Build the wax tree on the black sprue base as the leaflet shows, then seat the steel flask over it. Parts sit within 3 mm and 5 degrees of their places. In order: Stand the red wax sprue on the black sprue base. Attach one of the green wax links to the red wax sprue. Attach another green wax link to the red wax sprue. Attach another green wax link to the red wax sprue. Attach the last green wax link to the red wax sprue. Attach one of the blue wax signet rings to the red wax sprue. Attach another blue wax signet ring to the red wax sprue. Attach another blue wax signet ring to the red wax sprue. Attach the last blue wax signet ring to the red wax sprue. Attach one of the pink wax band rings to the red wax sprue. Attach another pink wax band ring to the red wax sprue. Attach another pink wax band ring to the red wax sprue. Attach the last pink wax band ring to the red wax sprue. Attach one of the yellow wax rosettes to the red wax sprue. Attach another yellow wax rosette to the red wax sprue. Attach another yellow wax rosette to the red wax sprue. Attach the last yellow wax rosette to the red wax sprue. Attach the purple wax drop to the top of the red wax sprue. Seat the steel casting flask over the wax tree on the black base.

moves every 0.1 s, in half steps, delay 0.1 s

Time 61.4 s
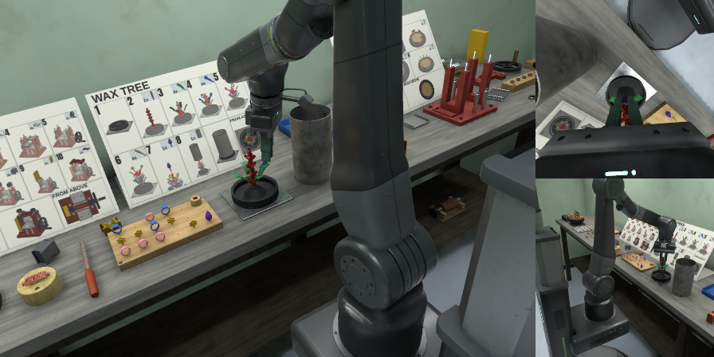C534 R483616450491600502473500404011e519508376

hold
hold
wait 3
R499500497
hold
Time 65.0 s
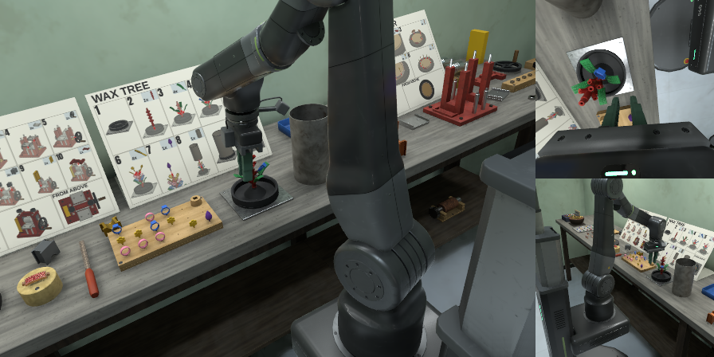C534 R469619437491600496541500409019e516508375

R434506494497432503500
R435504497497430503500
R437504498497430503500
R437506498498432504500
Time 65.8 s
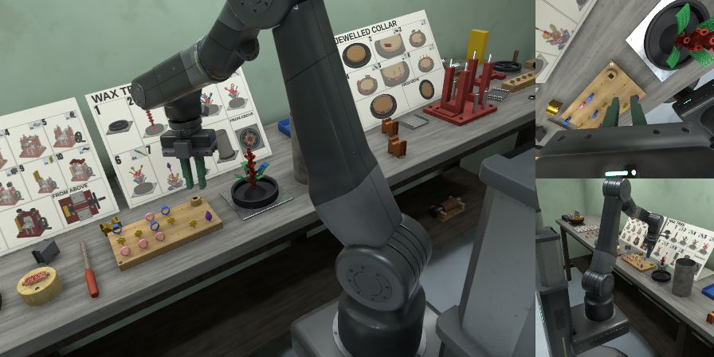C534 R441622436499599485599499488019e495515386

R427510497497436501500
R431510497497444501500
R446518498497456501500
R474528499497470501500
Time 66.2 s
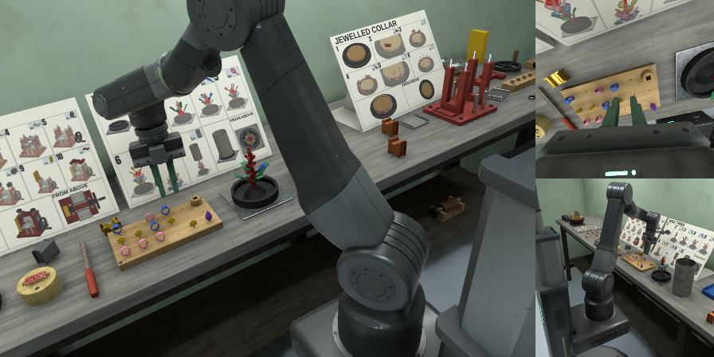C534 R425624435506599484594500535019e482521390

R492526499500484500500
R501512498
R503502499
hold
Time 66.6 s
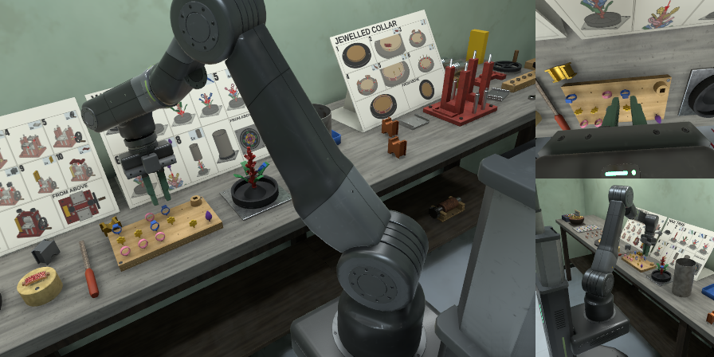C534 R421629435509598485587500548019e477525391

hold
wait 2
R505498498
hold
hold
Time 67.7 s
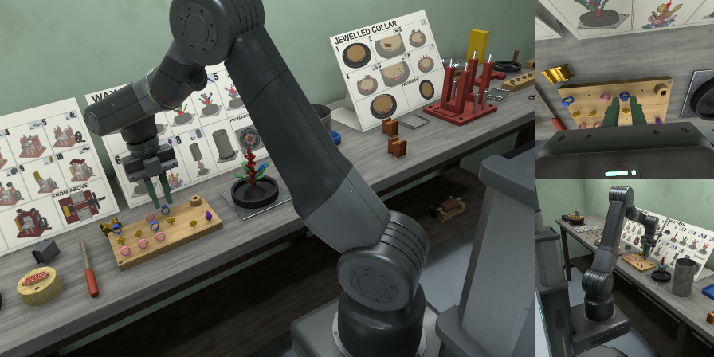C534 R421632435508598484587500548019e476526392

R503498499502500501500
hold
hold
hold
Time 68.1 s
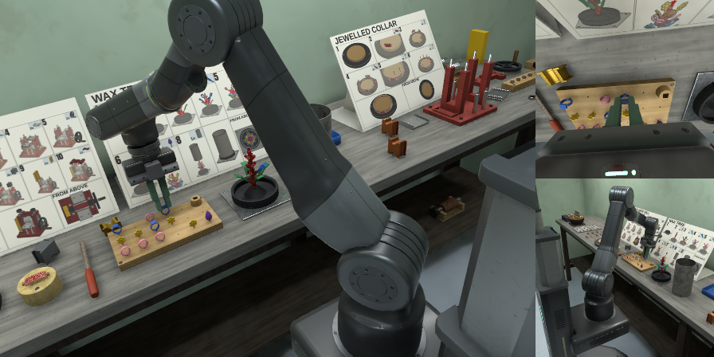C534 R421633435508599485587501549011e476526392

hold
R503494499
R503478499
R504460500
R513450499505506502500
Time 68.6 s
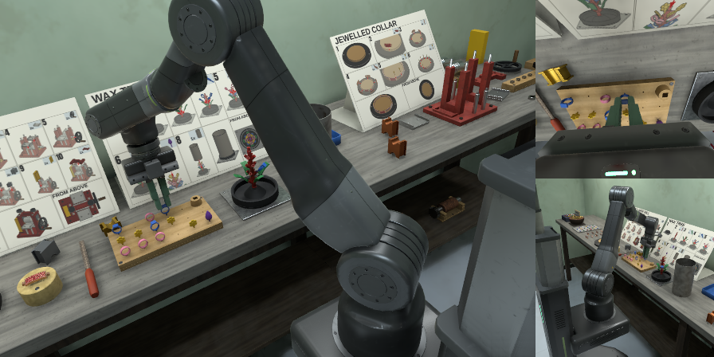C534 R421632435508599485587501549011e476525392

R526448501511514505500
R556450501520526509500
R587458506528536511500
R607466507537544510500
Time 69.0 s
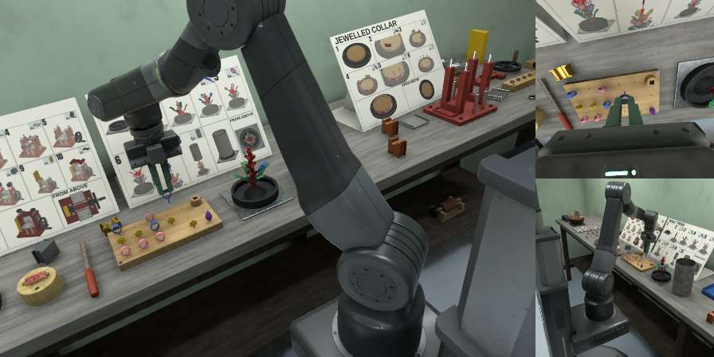C534 R427622435503600492592500539011e487518386

R613472507544550509500
R615478508549554504500
R613480507548554500500
R607484511544548496500
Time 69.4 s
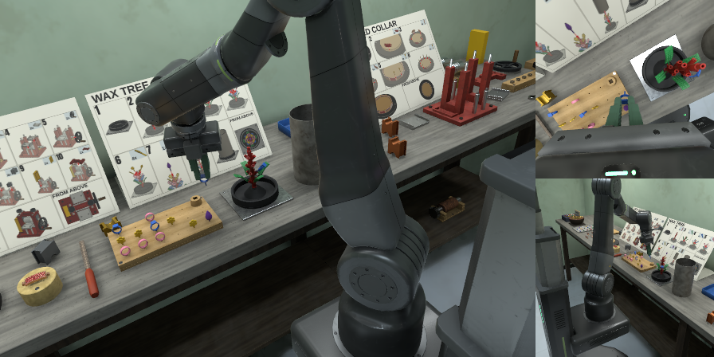C534 R451615437499597523600500504011e509509373

R596490517537540495500
R564508523526528496500
R533522524515516496500
R512518517
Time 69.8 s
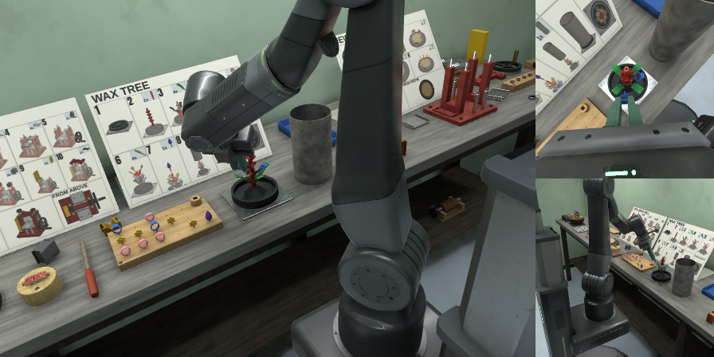C534 R470614441511588546597501475011e519507367

hold
hold
hold
hold
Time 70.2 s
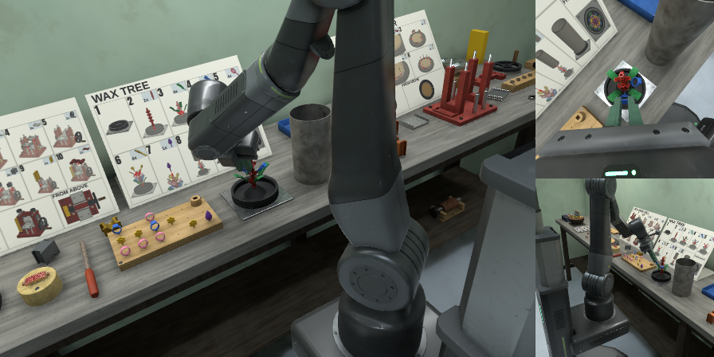C534 R471616443514587548596500472011e517507369

hold
R500500500
R499500502
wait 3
R504502502505500498500
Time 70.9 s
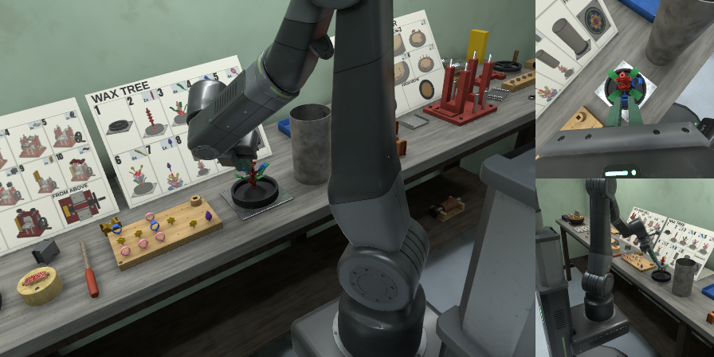C534 R471616443514587548596500473011e516507369

R503504503510500498500
R502506505507500499500
R504508506
R504508506
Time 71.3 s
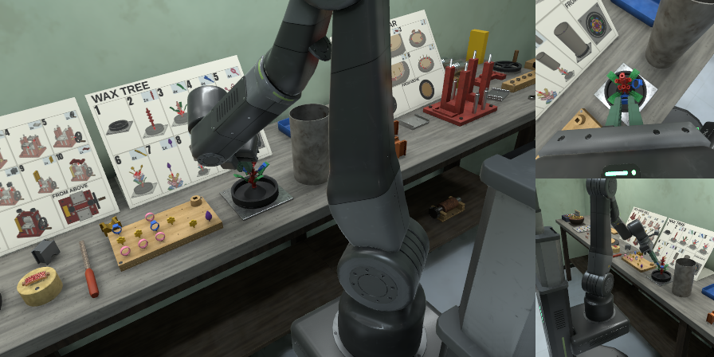C534 R471617444515584552596500473011e515508370

R502508505
R502506505
R502506505
hold
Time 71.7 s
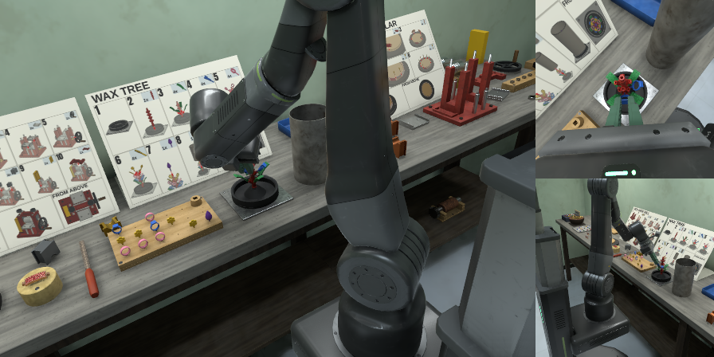C534 R472619445515584552596500473011e514508371

hold
R502502501500500500500
R502502501500500500510
R502502501500500500508
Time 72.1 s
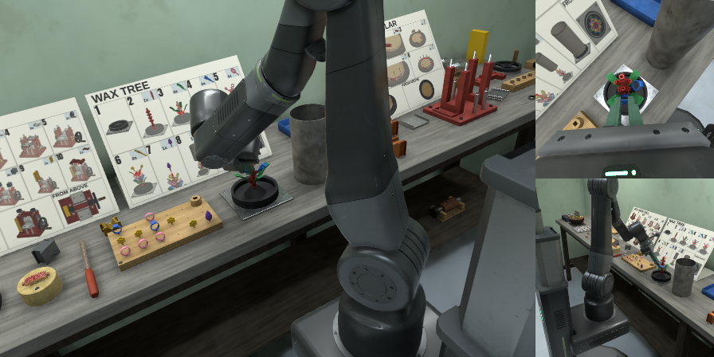C534 R472619445515584552596500473011e513508371

hold
hold
hold
hold
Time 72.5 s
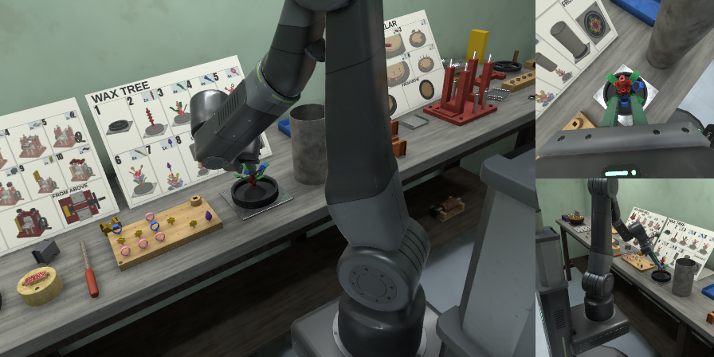C534 R472619445515584552596500473019e513508371

R499496497
R497484488
R490474478500496500500
R468478468500488500500
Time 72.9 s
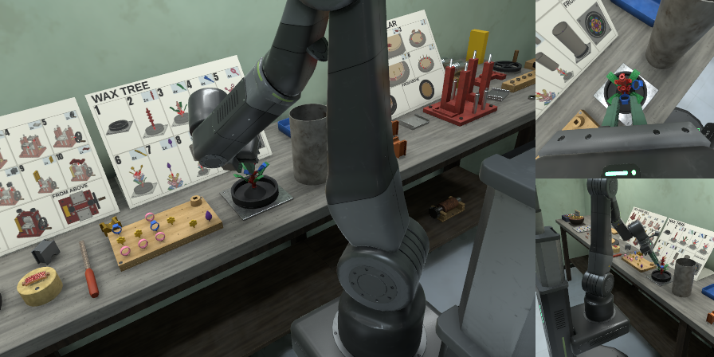C534 R471617444515584552596500473019e514508370

R443492465500476500500
R416506462500462500500
R398514458502448501500
R387518458502438501500
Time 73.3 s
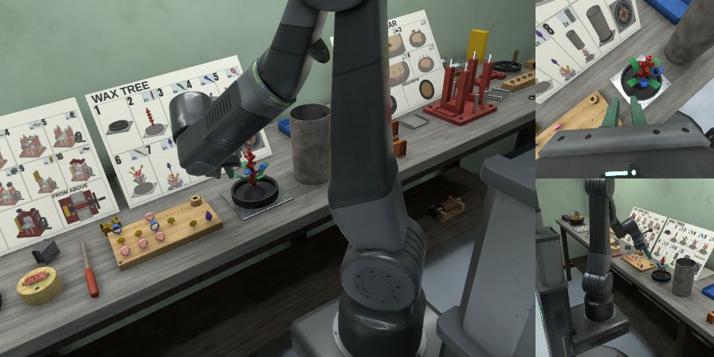C534 R457616436503584555600500494019e515508368

R386520457500434500500
R386522457500434500500
R387524458501438503500
R398524463501448503500
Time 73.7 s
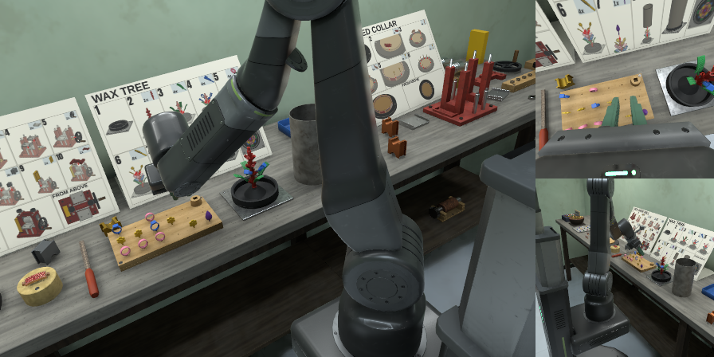C534 R433621427478583551592499540019e506509368

R419524470499460502500
R451530482499474502500
R481534494499486502500
R498524499499494502500
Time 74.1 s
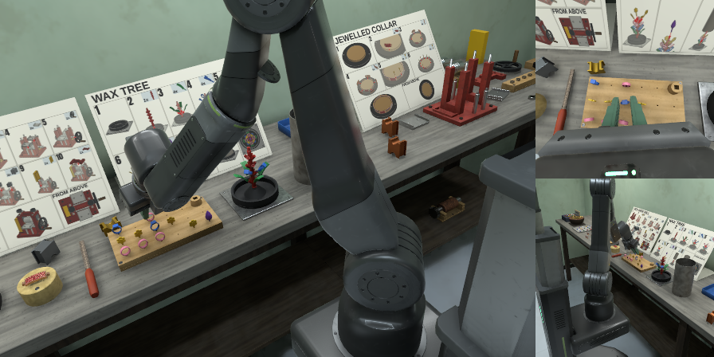C534 R418627421466583544579500562019e496512370

hold
hold
hold
hold
R502516501
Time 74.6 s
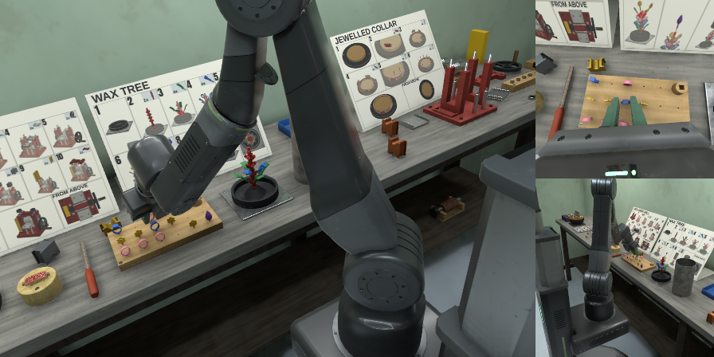C534 R418629421465583543578500563019e494513372

R501530503
R501524503
R502508501500500500481
hold
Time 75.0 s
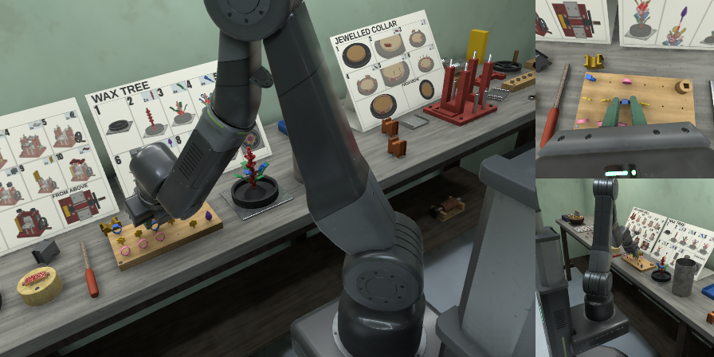C534 R418633422465583543578500563019e491514373

hold
hold
hold
hold
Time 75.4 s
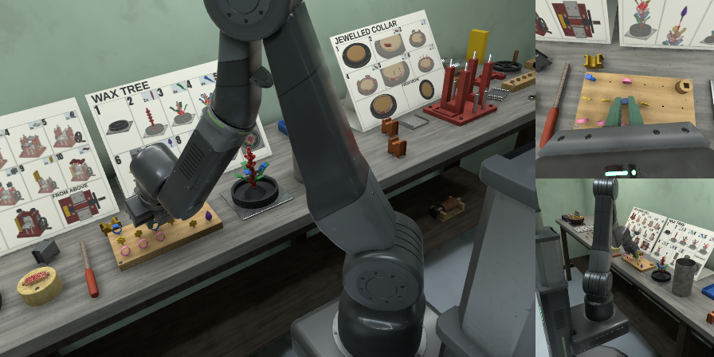C534 R418633421465583544578500563011e491514373

R502498501
R502480501
R504460502
R510448507496506498500
R522446519494512495500
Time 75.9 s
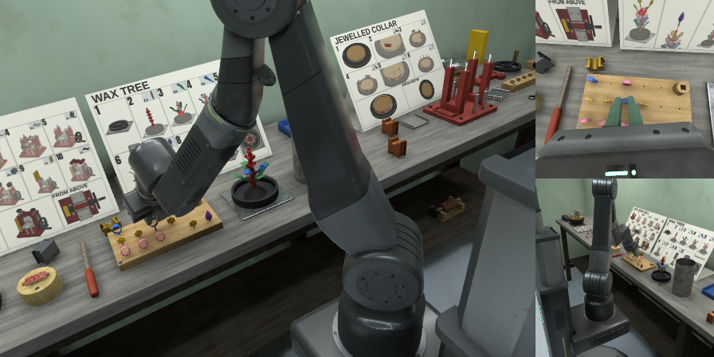C534 R418629422465583543578500563011e494513372

R548452539487522490500
R576460561480532486500
R594466573473542486500
R600470580470548484500
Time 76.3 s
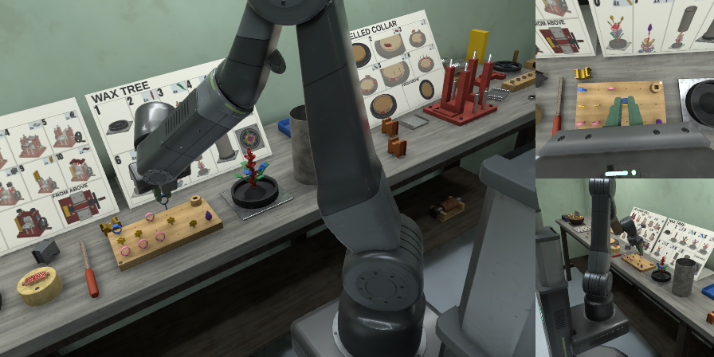C534 R427619430476589540586501550011e503510371

R602474581467550485500
R602478581466550489500
R604480580464548492500
R605480578465548495500
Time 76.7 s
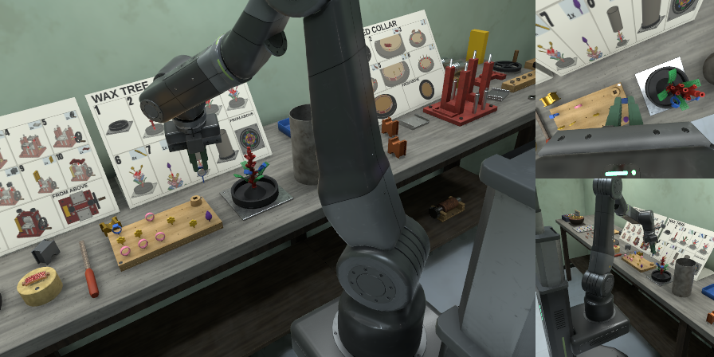C534 R448614446495597522598501518011e507510377

R605484574470544498500
R600490565474540499500
R582500546478532501500
R560514523484522502500
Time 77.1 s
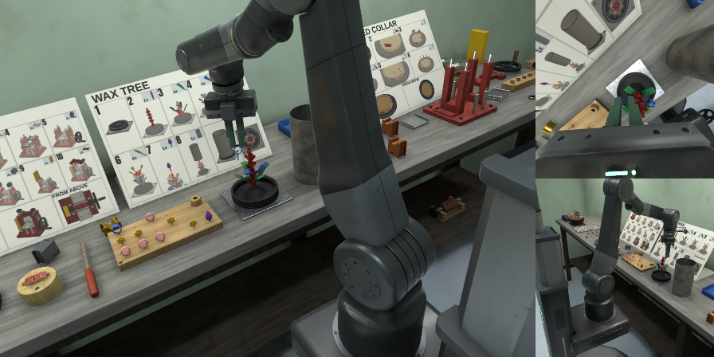C534 R469610461499600499599501486011e508512388

R528528495490516502500
R505534478493512501500
R497522481
hold
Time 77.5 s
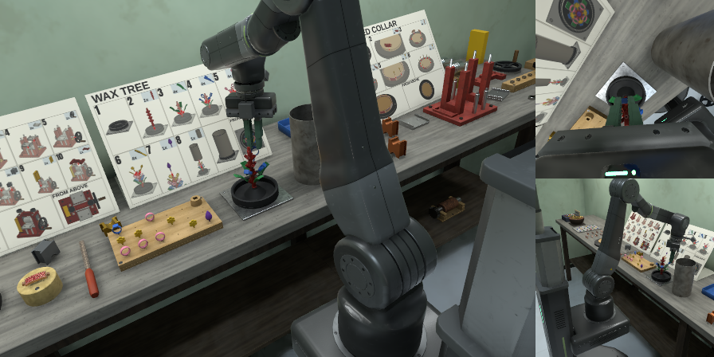C534 R476616462497599490596500473011e509513393

hold
hold
R502500496505500498500
R501502494508500497500
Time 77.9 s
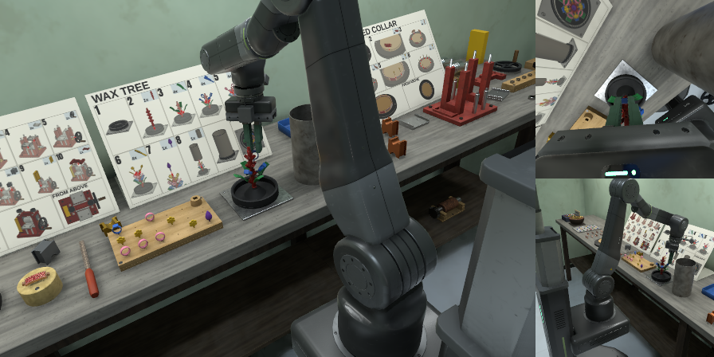C534 R476617462497599490596500472011e509513393

R499504493
R499506493503500499500
R499508493
R499506493
